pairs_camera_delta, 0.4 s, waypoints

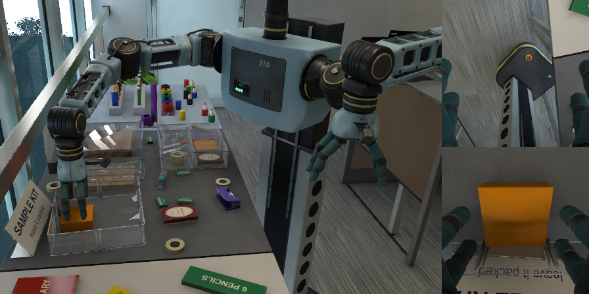R -362 142 1059, -4 91 42, 24 42 -88, 80, tips 19 -48 131, 19 48 131, -19 48 131, -19 -48 131. L 246 51 829, -4 91 42, -100 -7 5, 112, tips 19 66 131, 19 -66 131, -19 -66 131, -19 66 131. Base. Camera 1451, 4 -91 -42

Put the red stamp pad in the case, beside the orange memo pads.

R: position x=+1 y=-7 z=-4 rotation rx=+0.1 ry=+0.0 rz=-0.1 grip=+10 thumb thumb_x=+0 thumb_y=-8 thumb_z=+0 index index_x=+0 index_y=+8 index_z=+0 middle middle_x=+0 middle_y=+8 middle_z=+0 ring ring_x=+0 ring_y=-8 ring_z=+0 | L: position x=+0 y=+0 z=+0 | base forward=+0 left=+0 turn_left=+0.0
